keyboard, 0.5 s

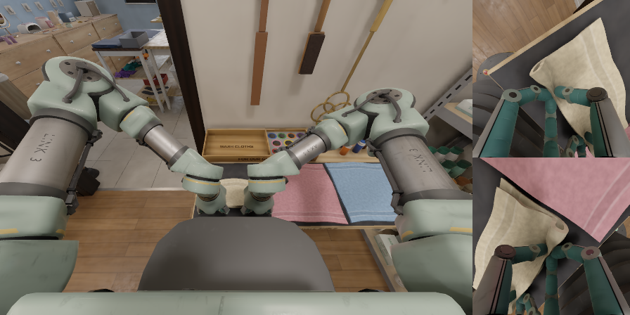R 65 524 231, 0 99 15, 0 15 -99, 3, tips 0 -14 140, 6 4 136, -5 4 136. L -72 522 231, 0 99 15, 0 -15 99, 3, tips 0 14 140, 6 -4 137, -6 -4 137. Base. Head 0 49. Camera 540, 0 75 66, 100 0 0

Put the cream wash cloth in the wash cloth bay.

R> w6 i2 z3 thumb 0 -5 6 index 8 5 9 middle -9 5 9 L> w6 i2 z2 thumb 0 -4 1 index -3 2 3 middle 3 2 3
